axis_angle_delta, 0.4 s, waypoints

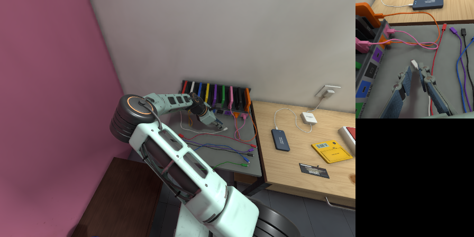R 544 39 53, 25 -64 -73, -93 -38 1, 19. Base. Camera -5 154 696, 63 16 -76, 24 -97 0

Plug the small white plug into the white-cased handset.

position: 0.0 0.0 -0.3; rotation: -0.28 -0.28 -0.92 4.5
base: 0.0 0.0 0.0
